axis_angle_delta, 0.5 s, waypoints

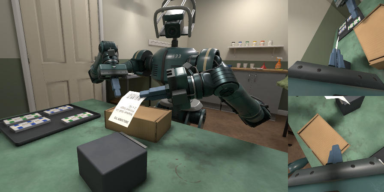R 496 -7 932, 24 50 -84, 91 -42 1, 0. L 566 175 966, 44 -87 -23, -43 2 -90, 0. Base. Camera 913 427 1070, -78 -57 -24, -59 81 2

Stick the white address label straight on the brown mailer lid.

right position: 0.0 0.0 0.0; rotation: -0.67 -0.52 -0.53 0.1
left position: -12.6 -7.4 -1.7; rotation: -0.03 -0.04 1.00 9.5; gripper: 0.0
base: 0.0 0.0 0.0
